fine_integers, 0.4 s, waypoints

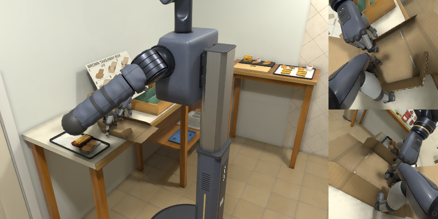R 428 -42 889, 0 7 -100, -3 100 7, 24, tips 17 19 106, 16 74 108, 6 43 74, -10 41 66, -22 39 59. L 424 78 882, -3 14 -99, -29 95 14, 59, tips 15 2 124, 15 -100 125, 6 -44 74, -10 -40 66, -21 -39 59. Base. Camera -468 1006 1591, 47 -77 -43, -86 -51 -2
42767,-4170,88876,-549,31375,1159,2431,1701,1939,10636,1632,7408,10789,609,4333,7382,-986,4066,6630,-2171,3904,5912,42388,7819,88197,4542,-30890,-2236,5897,1512,226,12417,1509,-9967,12453,644,-4375,7385,-982,-4010,6591,-2133,-3937,5913,0,0,0

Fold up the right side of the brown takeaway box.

41732,-8285,90876,-539,31371,1179,2491,1632,1859,10723,1625,7433,10812,607,4281,7406,-992,3984,6648,-2151,3904,5913,42303,8032,87660,4506,-30772,-2650,5597,1510,201,12422,1606,-9276,12640,644,-4326,7357,-998,-4021,6594,-2090,-3961,5929,-3,0,5
